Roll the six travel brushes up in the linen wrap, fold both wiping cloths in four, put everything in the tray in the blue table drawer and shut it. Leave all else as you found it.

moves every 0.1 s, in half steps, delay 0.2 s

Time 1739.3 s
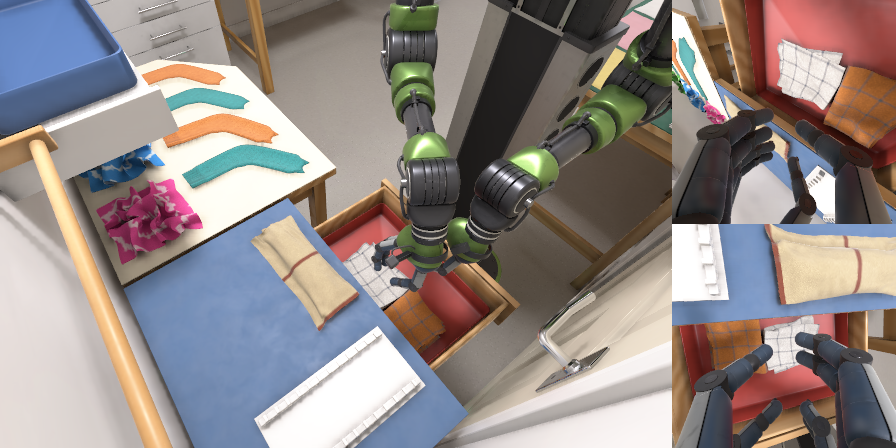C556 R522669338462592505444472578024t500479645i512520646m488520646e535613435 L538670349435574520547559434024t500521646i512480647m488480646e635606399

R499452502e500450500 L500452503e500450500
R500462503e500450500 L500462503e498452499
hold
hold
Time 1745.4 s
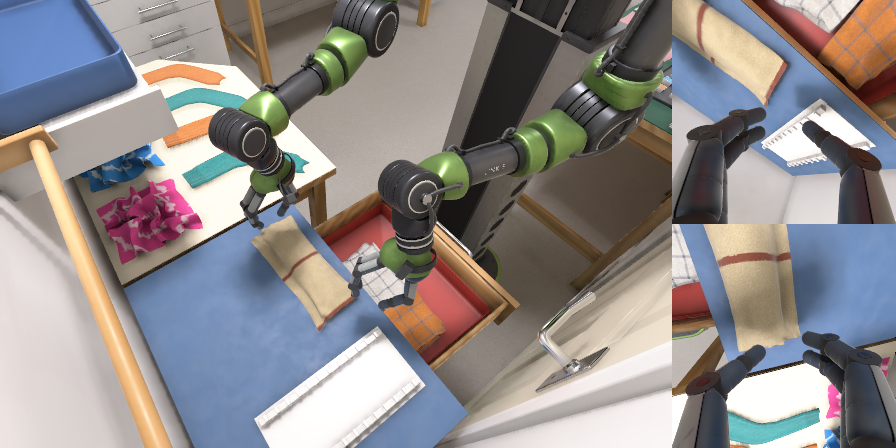C556 R460664369480597485421476444040t500471645i512528646m488528646e511596434 L511663322454587480585536460040t500529646i512472647m488472646e603604375

L478496514517468497500
L478496514516466499500
L480498515514466500500
L481500516514466500500
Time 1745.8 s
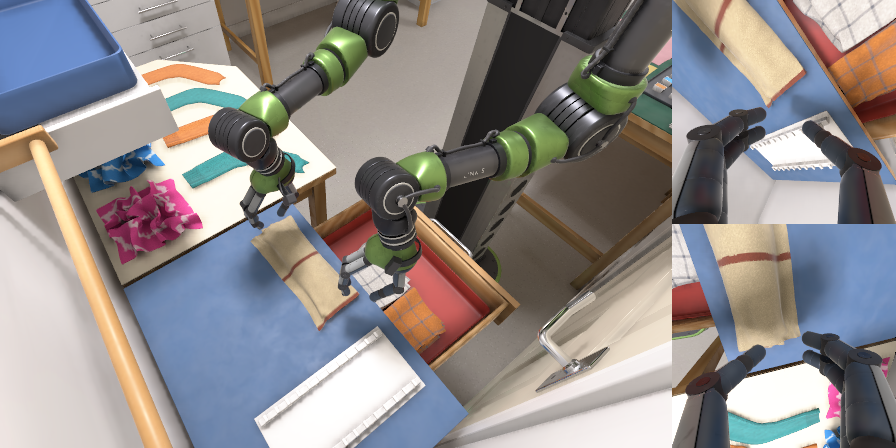C556 R460664369480597485421476444040t500471645i512528646m488528646e511596434 L507662325460589480591537482040t500529646i512472647m488472646e595604372

L481502516513466502500
L483502517513466502500
L483502517513466502500
L483502517513466502500
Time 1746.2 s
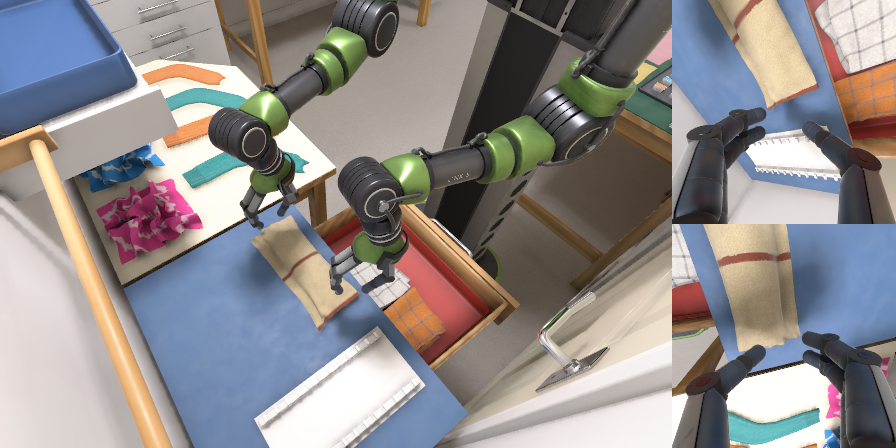C556 R460664369480597485421476444040t500471645i512528646m488528646e511596434 L503663328464591479592538509040t500529646i512472647m488472646e588603369

L484502516513466502500
L482502515513466502500
L484502516513466499500
L484502516512466501500
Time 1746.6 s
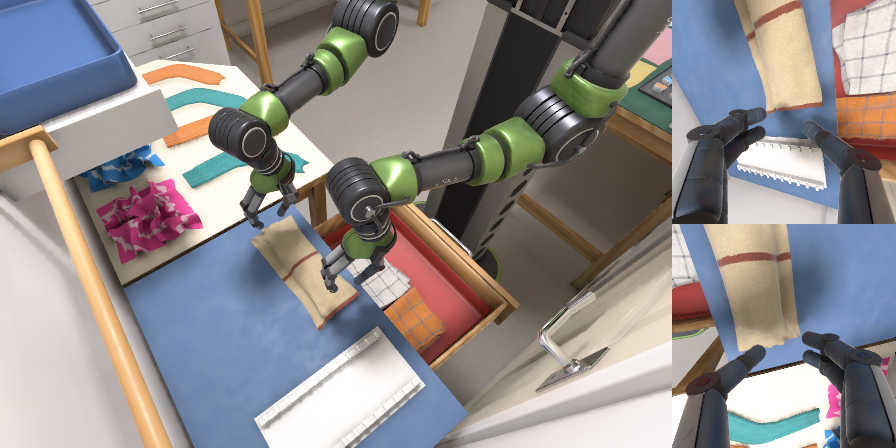C556 R460664369480597485421476444040t500471645i512528646m488528646e511596434 L500663330467592479588538529040t500529646i512472647m488472646e584603368

L484502516512470501500
L489502512509476501500
L491500509507482500500
hold
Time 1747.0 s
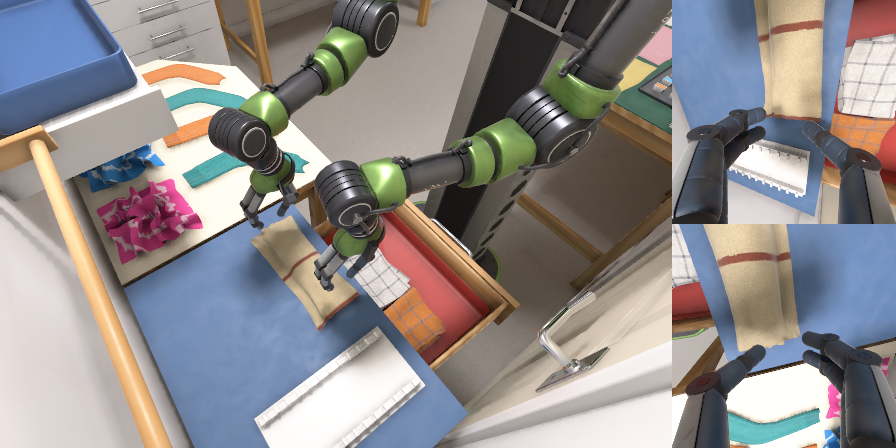C556 R460664369480597485421476444040t500471645i512528646m488528646e511596434 L497664333471594480580535549040t500529646i512472647m488472646e580602366

L500498503502496501500
hold
hold
hold
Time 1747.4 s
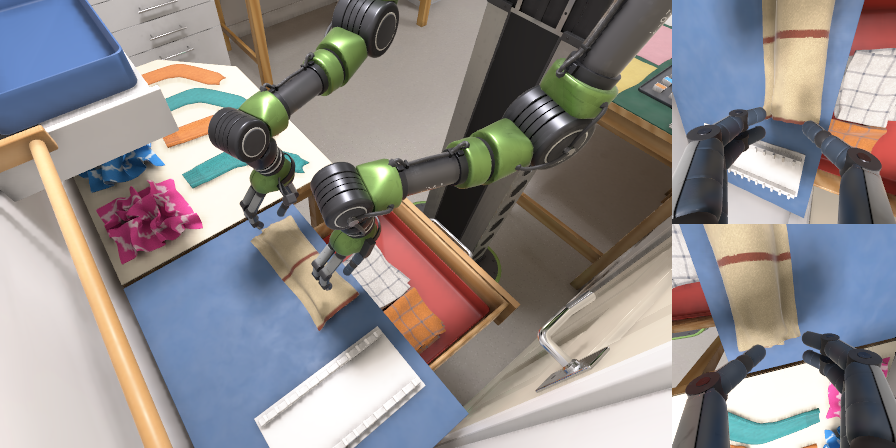C556 R460664369480597485421476444040t500471645i512528646m488528646e512596434 L496664334472594480577534554040t500529646i512472647m488472646e579601366

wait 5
R500500503 L498502499501500498500
R501504506501500498500 L497504498502500497500
R501508508 L493508493503500495500
R502512511502500497500 L492510490505500493500
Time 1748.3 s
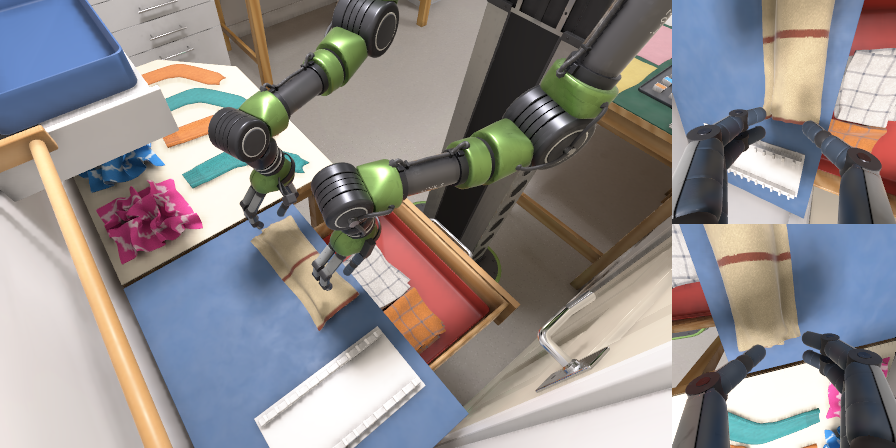C556 R460664369481597485421476444040t500471645i512528646m488528646e512596434 L496664333473594480577534554040t500529646i512472647m488472646e579601366

R502516514502500497500 L490514486506500492500
R501516516502500497500 L490516486507500490500
R501516516502500497500 L488516486507500490500
R502516514502500497500 L489516485507500490500
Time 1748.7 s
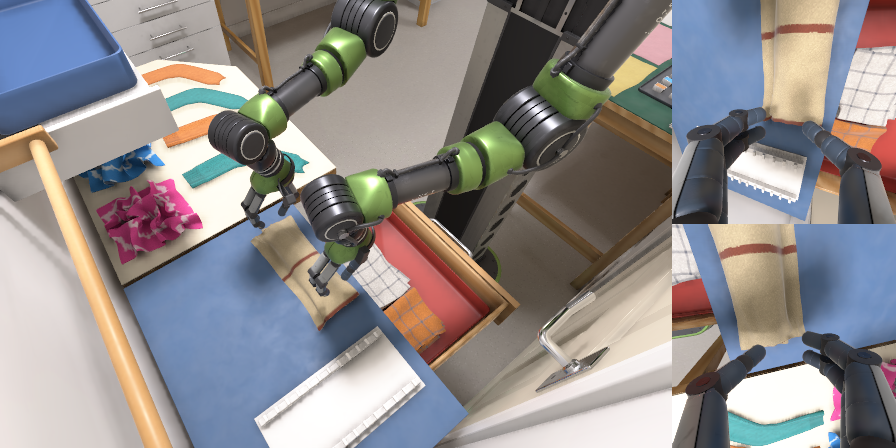C556 R460667371482598487420478444040t500471645i512528646m488528646e511596434 L494667331477596483578529555040t500529646i512472647m488472646e575600364

R502516514502500497500 L489516485507500490500
R502514514502500497500 L490514486506500492500
R502512511502500497500 L492510490505500493500
R503508510 L496506495503500495500
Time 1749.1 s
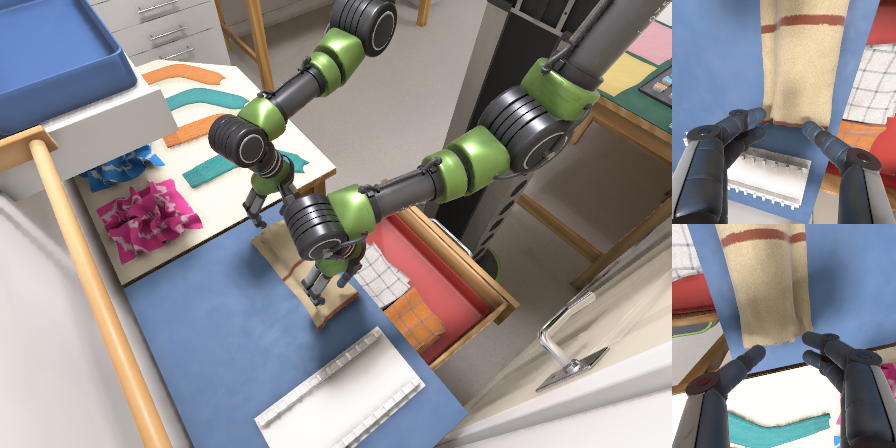C556 R460670374485598488420481443040t500471645i512528646m488528646e511596435 L492670328483598488580521557040t500529646i512472647m488472646e567597360

L500502497
hold
R502500501
hold
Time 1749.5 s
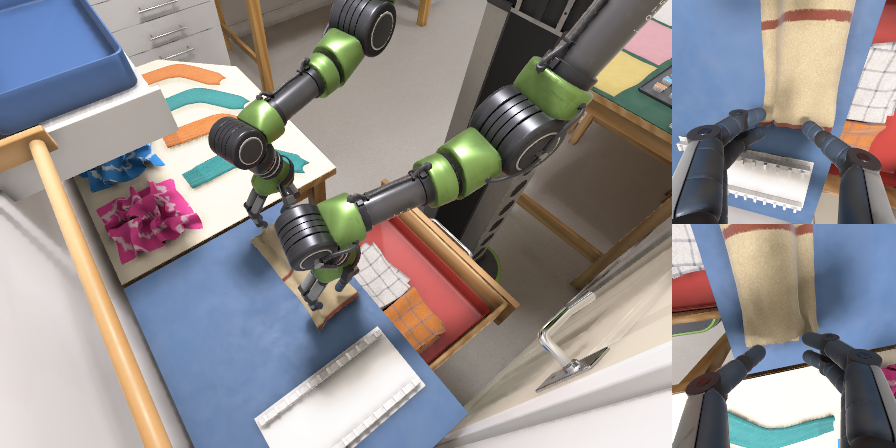C556 R460672375486598489420482443040t500471645i512528646m488528646e510596435 L491671327486598490580517557040t500529646i512472647m488472646e563595357

hold
hold
R502498501
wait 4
R504498505 L504498505 B501500500
R508498510 L508498510 B505502500
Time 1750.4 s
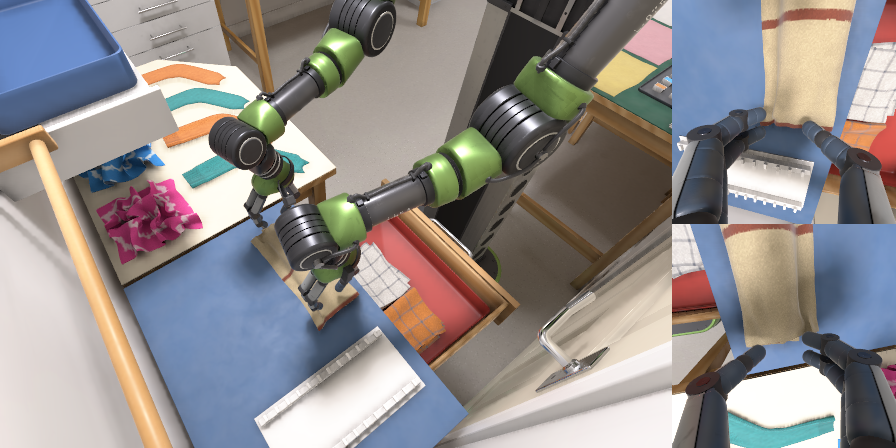C556 R460672375486598489420482443040t500471645i512528646m488528646e510596435 L491671327486598490580517557040t500529646i512472647m488472646e563595357

R513498516 L511500515 B508503500
R515500518 L513500519 B510504500
R515500520 L517502521 B511504500
R517500521 L518500523 B511504500
